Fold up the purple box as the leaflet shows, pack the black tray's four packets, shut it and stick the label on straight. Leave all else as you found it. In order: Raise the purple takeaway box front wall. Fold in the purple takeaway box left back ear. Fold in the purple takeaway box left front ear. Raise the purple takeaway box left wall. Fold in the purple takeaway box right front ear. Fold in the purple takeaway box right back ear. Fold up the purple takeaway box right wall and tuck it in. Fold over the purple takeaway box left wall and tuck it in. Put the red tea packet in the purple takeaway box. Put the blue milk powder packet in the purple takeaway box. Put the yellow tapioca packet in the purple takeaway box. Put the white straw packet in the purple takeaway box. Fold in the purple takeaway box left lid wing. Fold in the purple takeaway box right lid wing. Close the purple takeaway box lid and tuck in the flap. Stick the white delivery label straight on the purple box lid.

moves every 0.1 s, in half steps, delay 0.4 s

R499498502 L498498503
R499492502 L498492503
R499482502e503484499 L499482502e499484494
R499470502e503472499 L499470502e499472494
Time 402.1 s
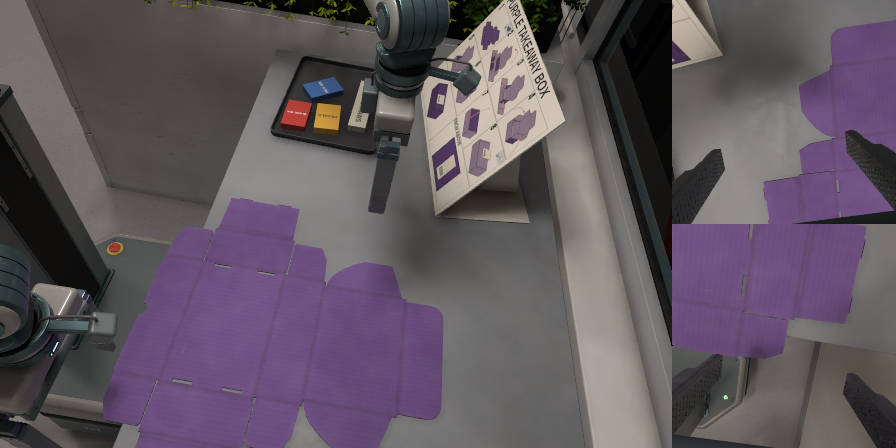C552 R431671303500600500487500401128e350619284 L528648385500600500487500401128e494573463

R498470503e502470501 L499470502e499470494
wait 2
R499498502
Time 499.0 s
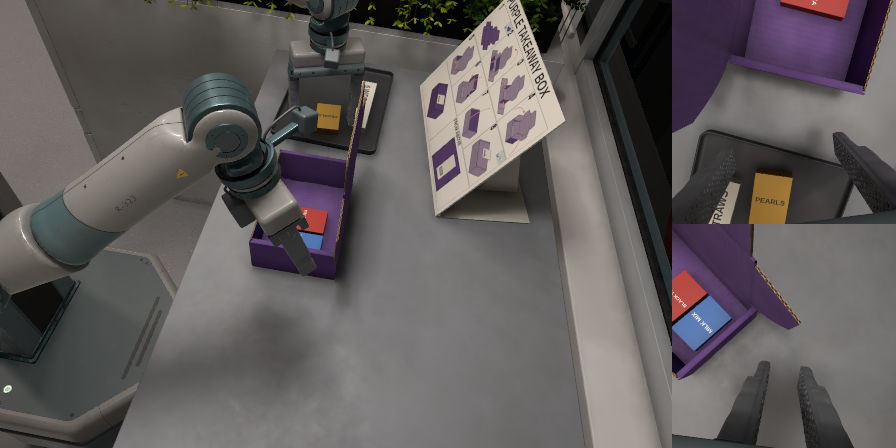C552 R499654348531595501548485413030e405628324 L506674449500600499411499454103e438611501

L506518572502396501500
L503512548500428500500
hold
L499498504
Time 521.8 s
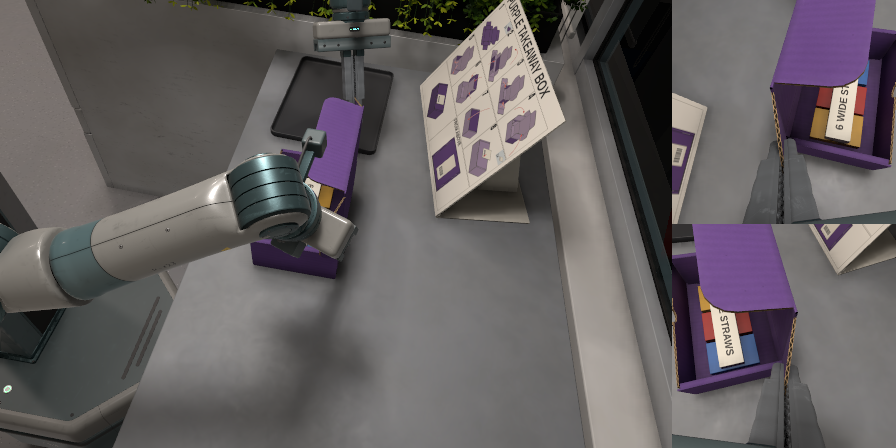C552 R508658361531586541581500441002e406628322 L519659428516586451405501470002e437606510

R489498516501558498500 L484500484498442499500
R487500518501558496500 L483500483499442497500
R487502518502558494500 L483502483496444495500
R487502518501556491500 L481502482496444492500
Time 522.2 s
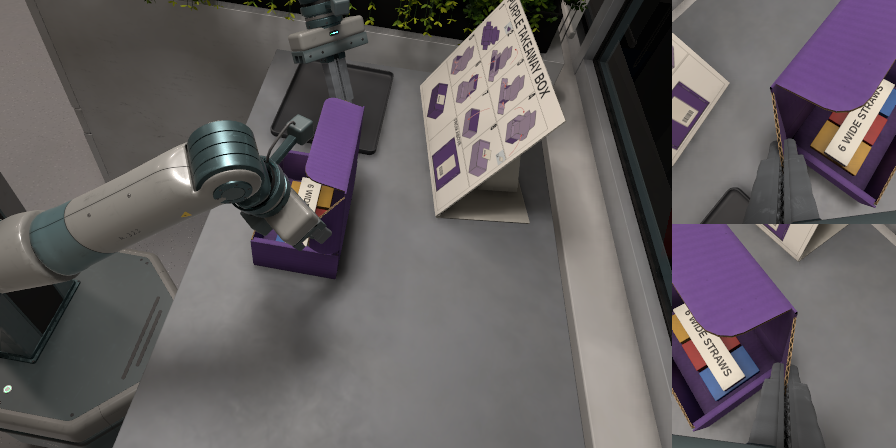C552 R506658364545586525549500413002e398634334 L516658426535585462426500433002e430613509

R486504520502556487500e458512568 L481506482494444488500
R485506519502554480500e453514547 L480508484491446482500
R483510517502550472500e446516528 L477512484490450476500
R480514515501542467500e435518513 L475516487487458469500
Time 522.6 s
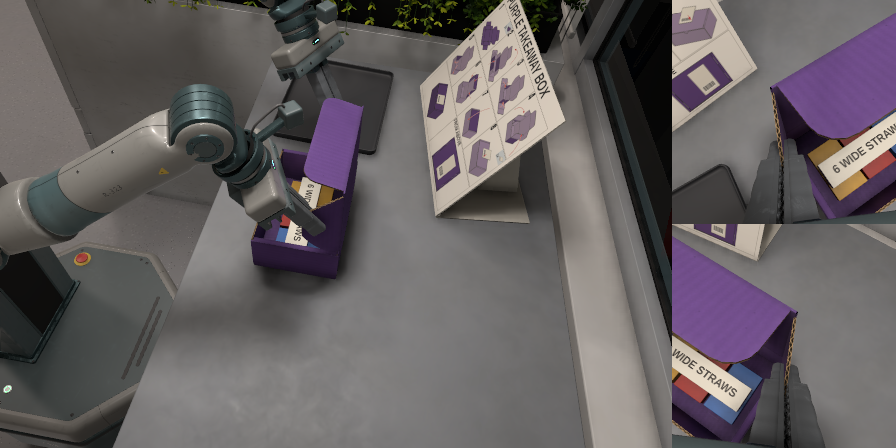C552 R504659368554584506514499401002e391637349 L513659424550584476455501411002e424622501

R476520513501532457500e413522506 L472522491487468459500
R473526511498520450500 L471528497485480451500
R471530507494510445500 L470532501487488445500
R472532502493504444500 L472534505490496444500
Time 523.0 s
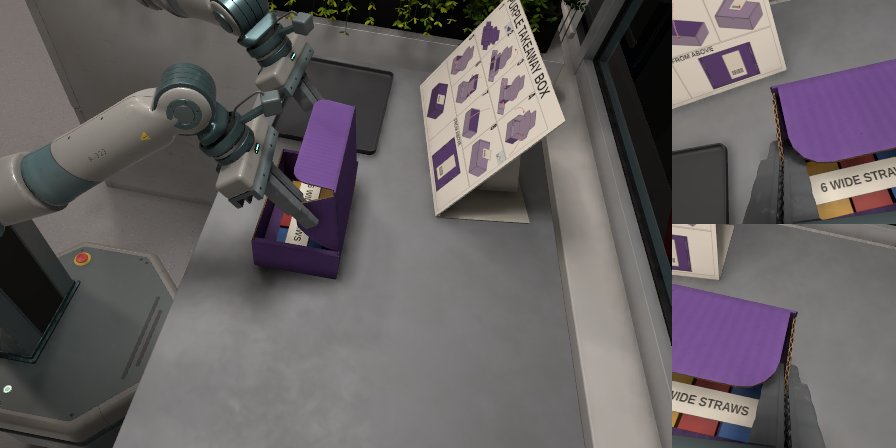C552 R502660371564576489484500401002e380640356 L510660421564576489483500401002e412633490

R477532501492502448500e419506495 L476534503492498448500
R480530501491500453500e448504484 L481532504494500452500
R487524501494500467500e475502483 L484526501496500468500
R493514500e491502489 L488516499500500483500
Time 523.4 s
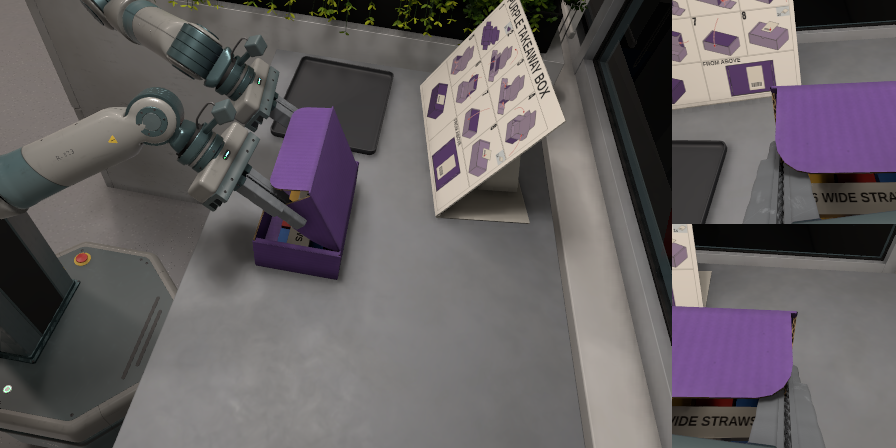C552 R497665373583552479473506404002e361644356 L506665421585551492495494400002e389640489

hold
hold
hold
L500500500500500500520
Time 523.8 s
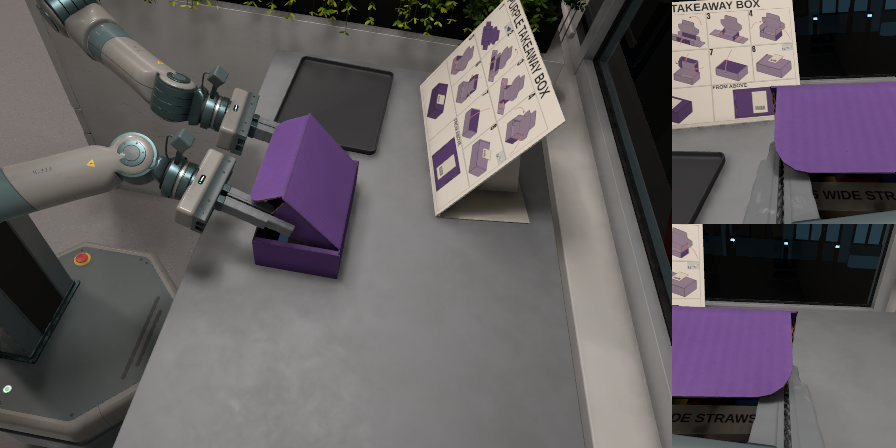C552 R494670373594527478475508404002e354644354 L502670421596526490492492401002e375643484

L497498505
L460490509
L415480514
L380472515e403486538
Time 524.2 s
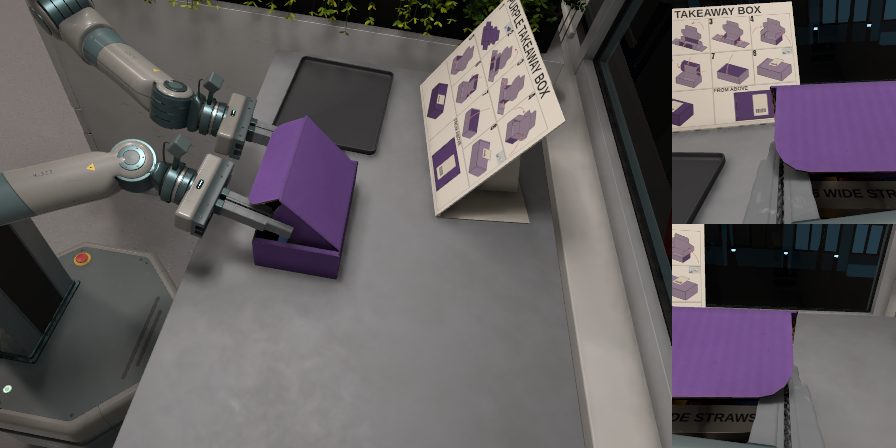C552 R494670374594527478475509404002e354645354 L502670421596526491492492401002e374643484

R496498499 L379470523499500502500e408480548
L424478554498504513500e457468590
L475488585496510527500e523452635
L524486582494516537500e600436662
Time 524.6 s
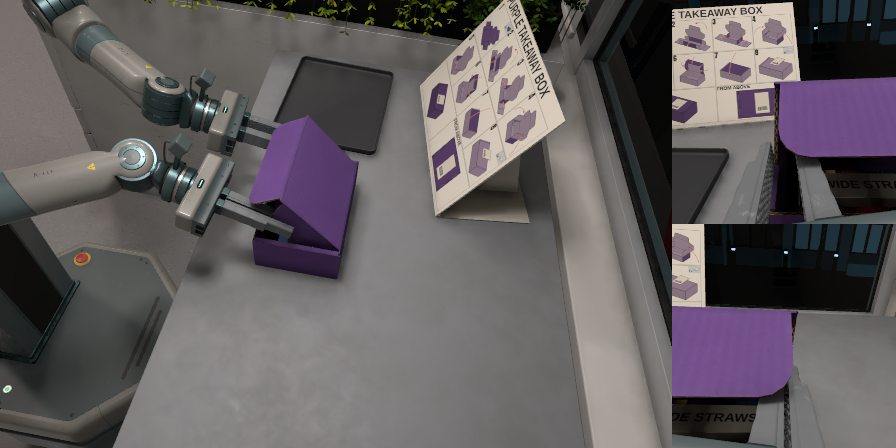C552 R494670374594527478475508404002e354644354 L490668424596526490492492401022e364642488

R500500500501500498500 L545482558491518545500e643428648
L553474532491518548500e660422620
L555472519493520549500
R498498496 L557468513494522551500
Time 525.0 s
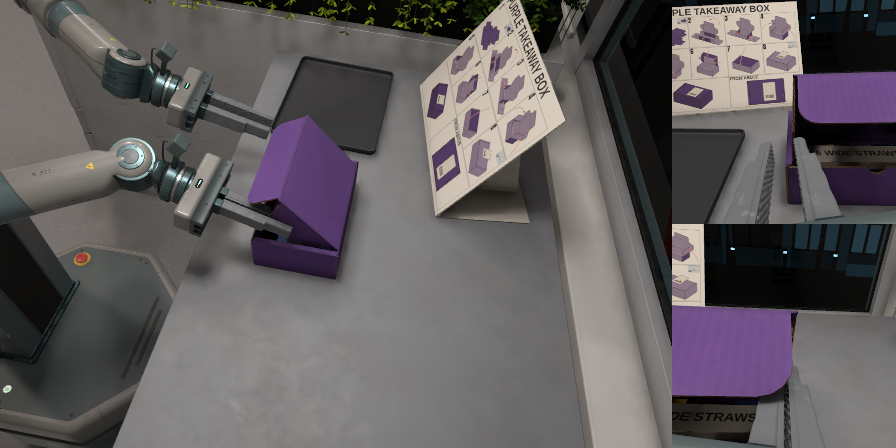C552 R494670374594527478475508404002e354644354 L482665436591539485489488401022e365634509

L561466506492522553500
L568464493491520555500
L574462478491520555500
L579460450491520552500
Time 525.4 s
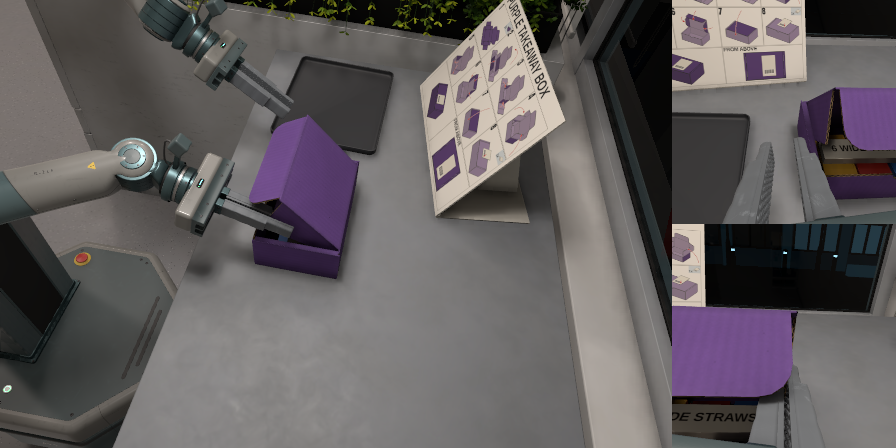C552 R494670374594527478475508404002e354644354 L491661440576560474483480404022e393619527

L577462424491520548500
L567472400492518540500
L552486390494514533500
L529506381495508521500
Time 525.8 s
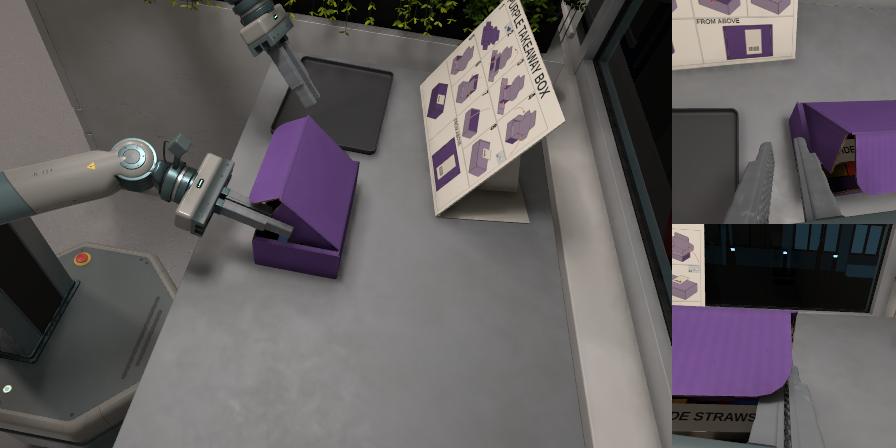C552 R494670374594527478475508404002e354644354 L506655438545581462479468408022e421605528

L510522380
L496536383
L490540391
L476544422
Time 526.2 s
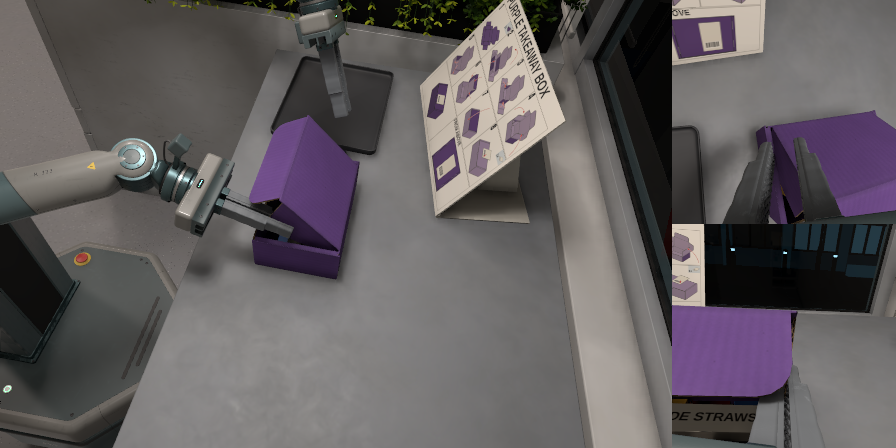C552 R494670374594527478475508404002e353644354 L517652419522587455479460411022e442603508

R498498499501500498520 L461546461
R499498497 L465534491
R498496496 L478516500
R464488502 L490506500
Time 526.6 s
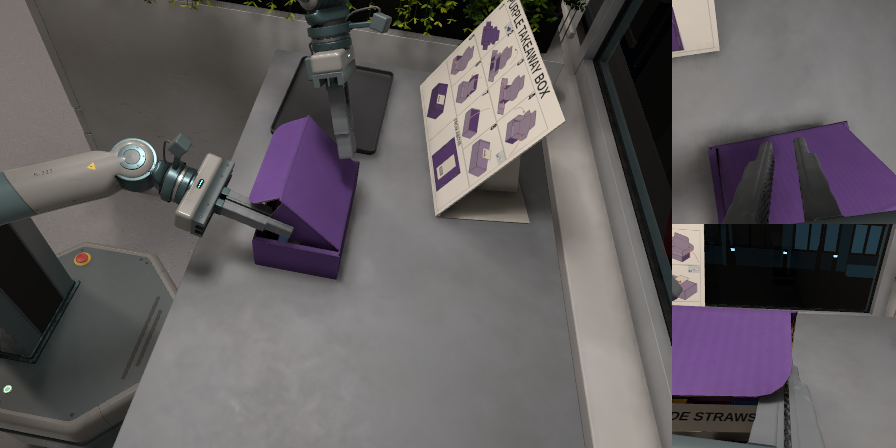C552 R494670374594527478475508404002e353644354 L515660399521587455479459411022e444609493

R425480509
R393476518
R383472521501498503492e399492498
R386470531503494509500e408488492
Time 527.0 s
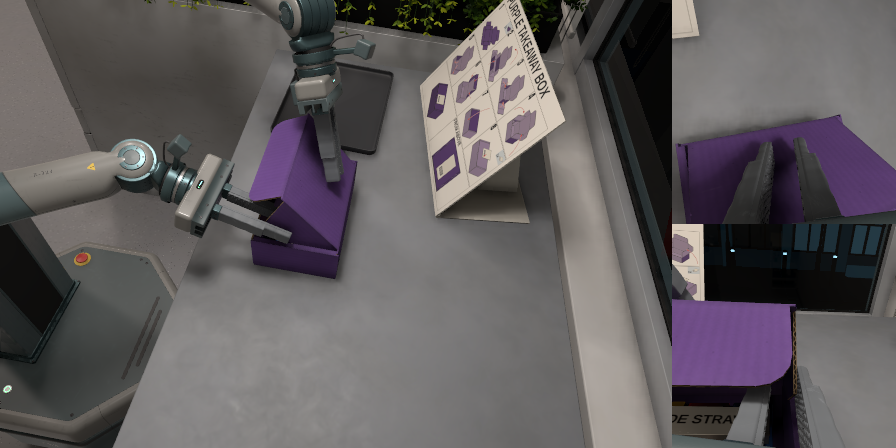C552 R494670373594526478475508404022e352644354 L511664398522587455479459411022e442611493

R399466540506490519500e425488489
R441450554511484530500e479496495
R485434567515480537500e543508508
R529432581515478537500e598512527
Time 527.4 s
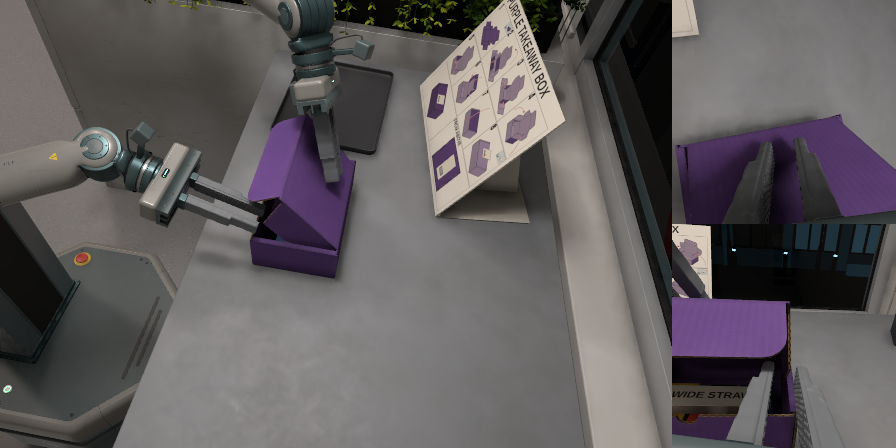C552 R473665378593529479476509403014e334643354 L511664398522587455479459411022e442611493

R556442588513478534500
R577460582509482526500
R584478575506486519500e647496526
R566522548504492512500e610498496 L494504501
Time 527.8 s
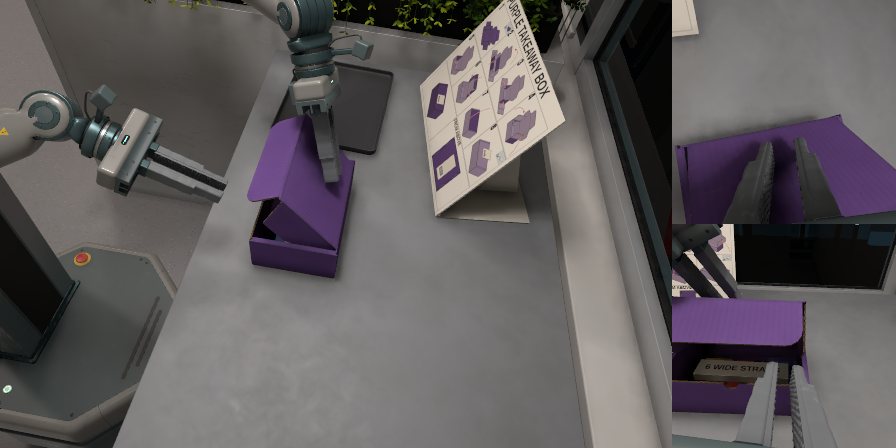C552 R466657387588546490483512402014e337643355 L511664398522587455479459411022e442611493

R542562520e558500477 L493506500
R518578498e512502476 L490508500
R506568492e496502481 L488510499502500501500
R500556493 L490508500
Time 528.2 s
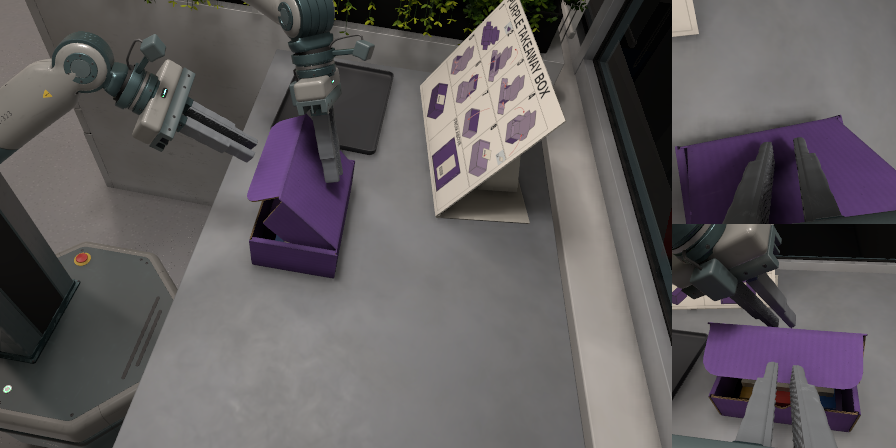C552 R482652403580560502491515402014e360643360 L511664398522587455479459411022e442611493

R500552493 L493506500
R504544491 L494506501
R504536491 L493506500
R503522492 L493506500
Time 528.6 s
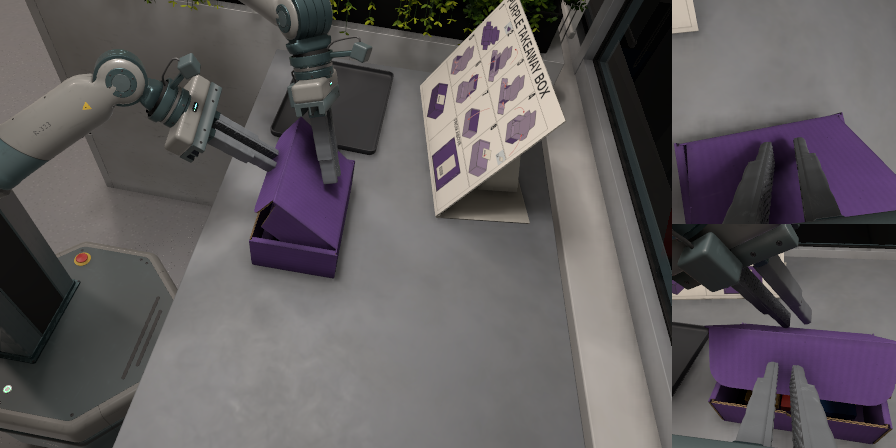C552 R484663403580561503492516402014e361644357 L510666398522587455479459411022e441612493

hold
L496504499
hold
hold
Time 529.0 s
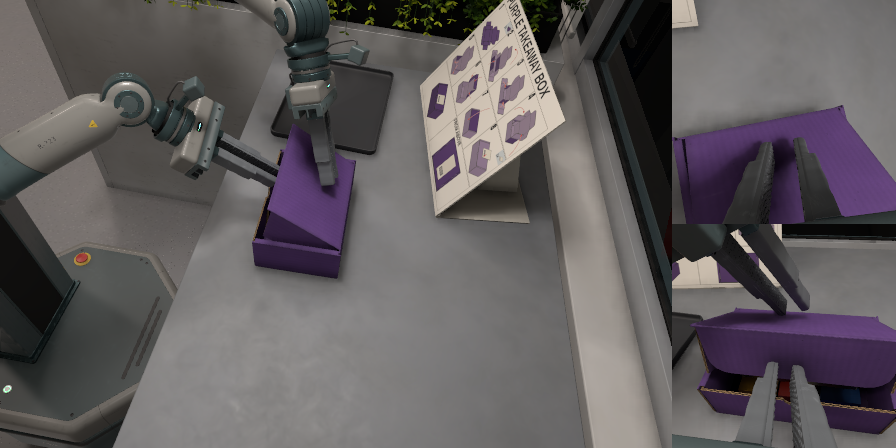C552 R485671402579561503491516402014e360644356 L509667399522587455479459411022e440613494

R497502498 L493506500
R494504498500498500500 L490510500500498500500
R492508497500496500500 L487512501502496501500
R490510498 L487514501
R487514498 L487516501501498503500
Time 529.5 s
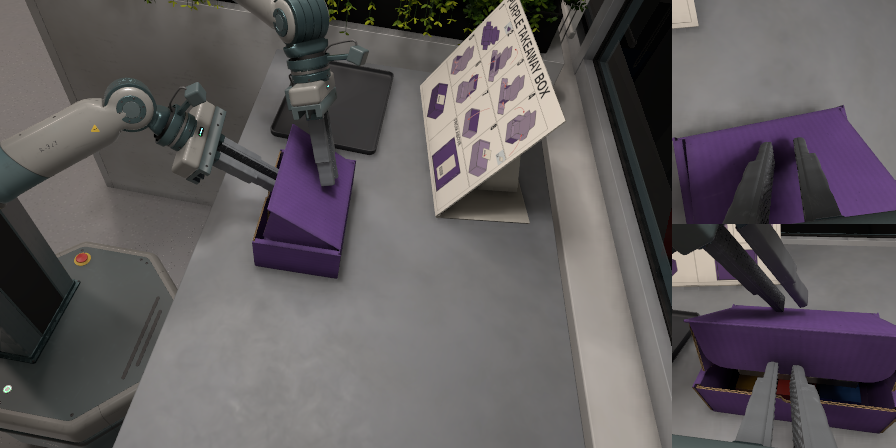C552 R485672402579561503491516402014e360644355 L509667399522587455479459411022e440613494

R478514497503500499500 L487522501502498501500
R455496481507506497500 L487522498512498504500
R433476456515518496500e421502487 L491518496525498505500
R433472422527536492500 L493512493533498506500
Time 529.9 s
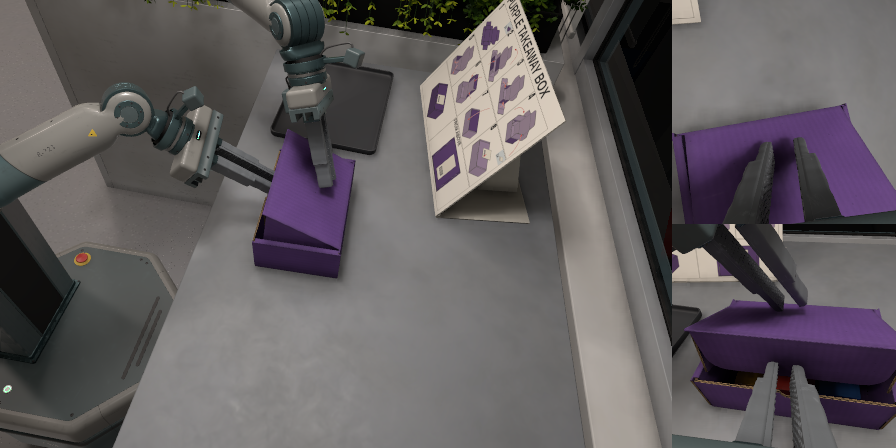C552 R483674401579561504493516402014e358644354 L508669399523587456480460411022e439614494

R449476391538552490500 L493512493534496504500
R463482375547560489500 L491516492522498503500
R471484370548562487530e421484540 L491518492510498502500
R483486369546562486500e445486540 L490522493
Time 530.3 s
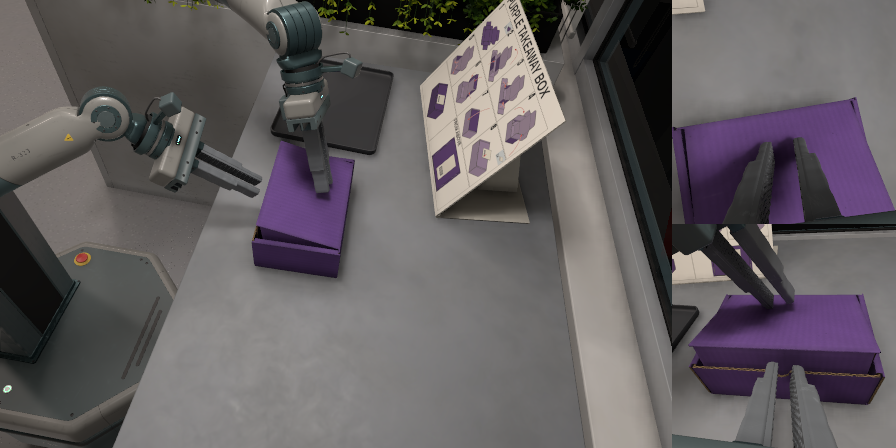C552 R474672395581559501484525404014e346644353 L507672399522592467482470406022e441613489

R498488370544560486500e474490541 L487522491
R518490372540554488500 L488518492
R536494374536546491500 L494504498500500500508e503496502
R553496378532540493500 L498466520502504501500
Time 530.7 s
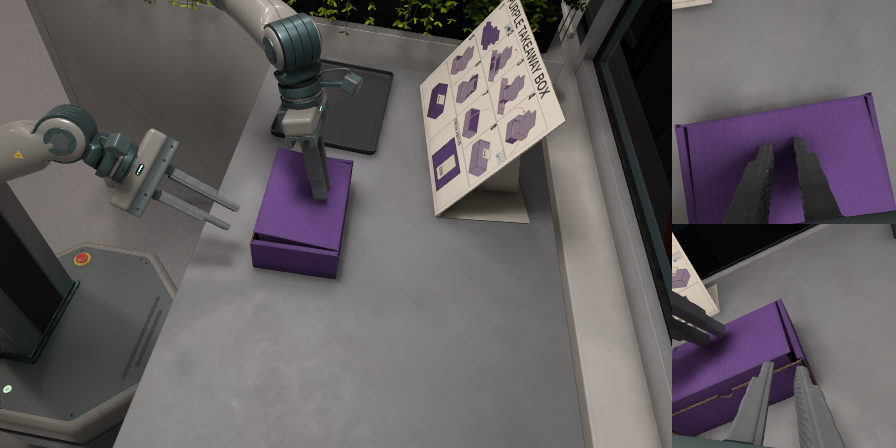C552 R468669369583554485452556432044e331642358 L506675398521595477484480403022e443613483

R560498381529538493500 L504432544504508501500
R563496385527538492500e583510499 L516422547510520500500
R561496387527536492500e588508493 L521438539514530500500
R561496384526536494500e591504488 L525456527519538501500
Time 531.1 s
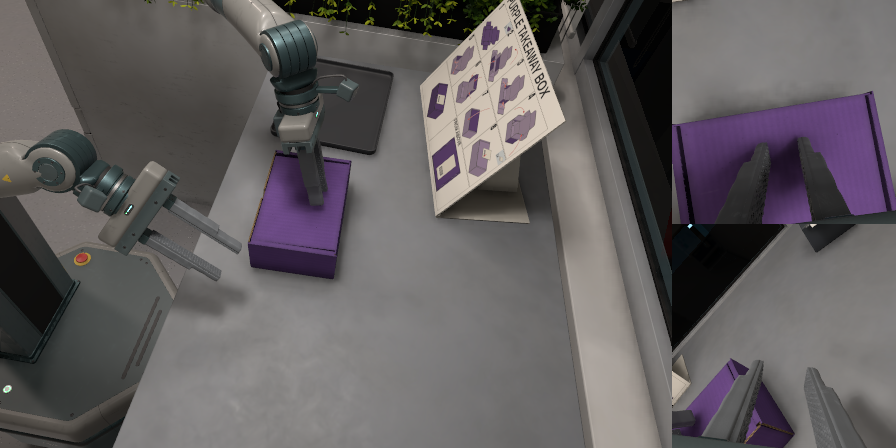C552 R475668346580554474440571462044e335642362 L505673399521595477483481403030e444613484

R562498382526536494500e597500487 L527464521522540500500
R562498382526536494500 L529466518523542499500
R561498384527536492500 L526468518520538499500
R561496387527534492500 L517476514514526500500
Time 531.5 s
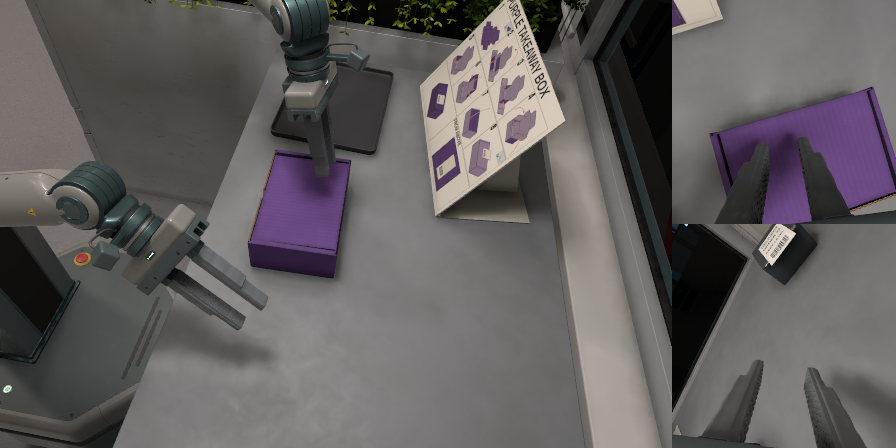C552 R485668328576555466438577486044e350644360 L509663406518597481468488406030e450604489

R563498388526534494500e610484471
R568502391523532494500e612480461
R575510396521526495500
R584522407512516496500 L498498499
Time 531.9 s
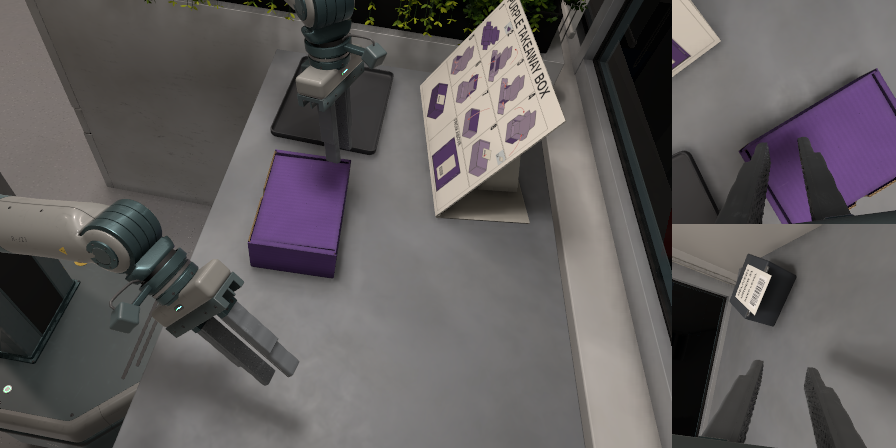C552 R497668306571558460442580513044e368643357 L514658409515598490447499415030e456596486

R586528421506508499500
R560520452
R528508478500502500500
hold
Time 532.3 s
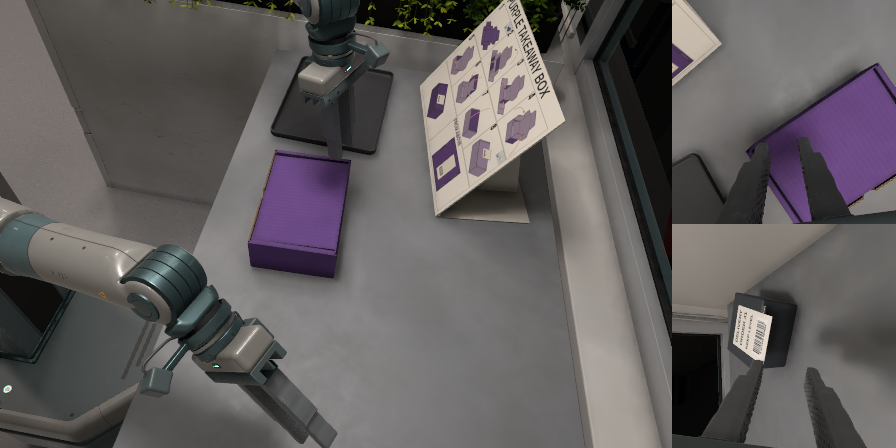C552 R513671285566561456449579534044e388639349 L514658409515598491445500416030e457596486

hold
hold
R515504489
R533510477
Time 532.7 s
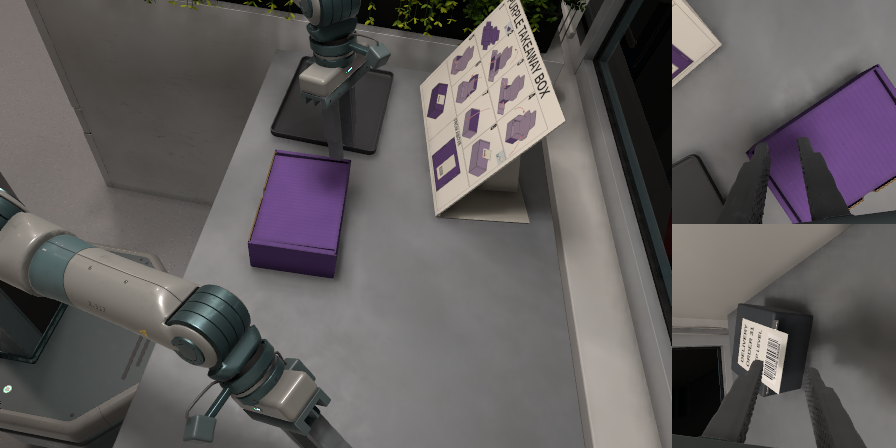C552 R519673280565562455449579535044e396635344 L514658409515598491446500416030e457596486

R546510466
R544510468
R529504479
R511500491500500500472
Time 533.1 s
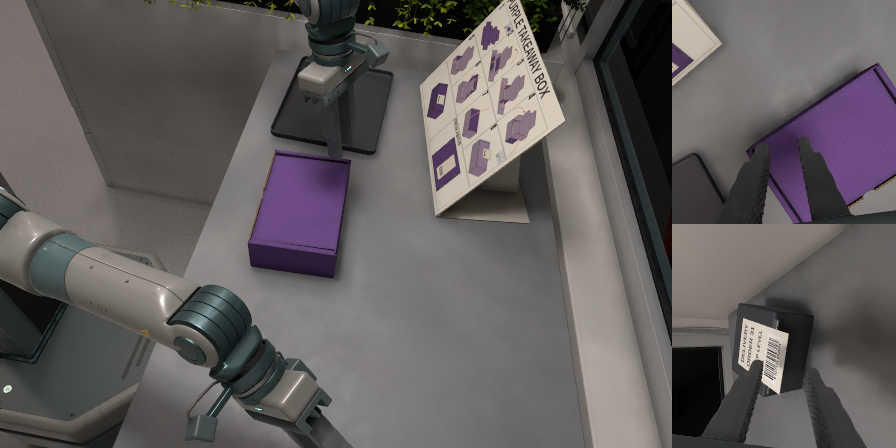C552 R521674279565562455449579535044e399634342 L514658409515598491446500416030e457596486

R501492498
R498484499
hold
hold
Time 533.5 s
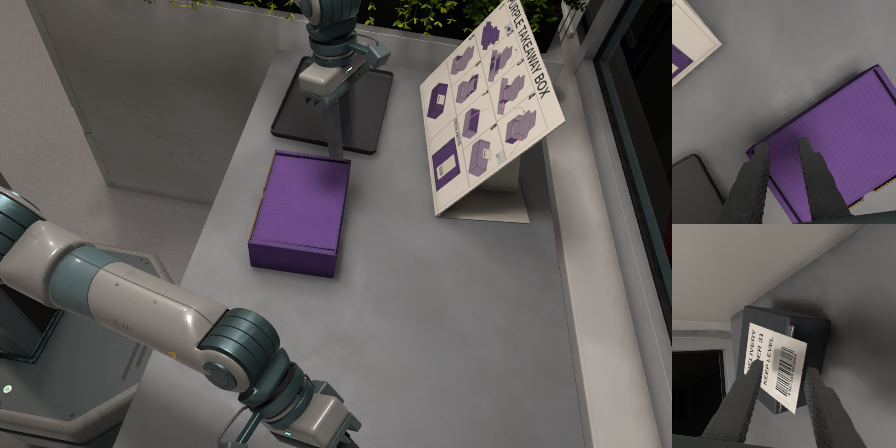C552 R527676275565562455449579535023e405631338 L514658409515598491446500416030e457596486

R500496500
R498496499500500500484
hold
hold
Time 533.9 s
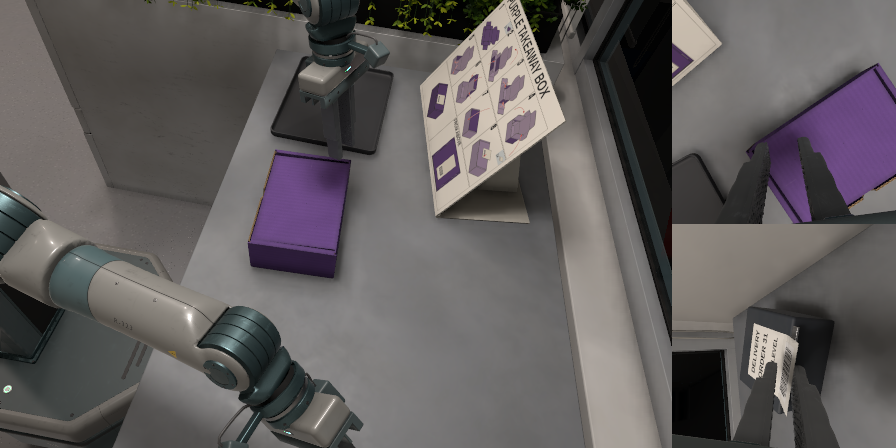C552 R527674274565562455449579535016e405630338 L514658409515598491446500416030e457596486

hold
hold
hold
R496496502
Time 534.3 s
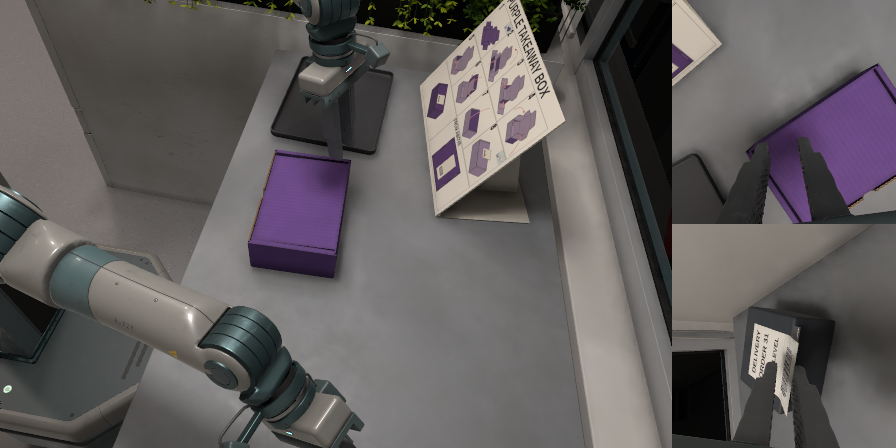C552 R528674274565562455449579535015e405630338 L514658409515598491446500416030e457596486

R490490508e494504498
R481482514
R470468518
R469452520
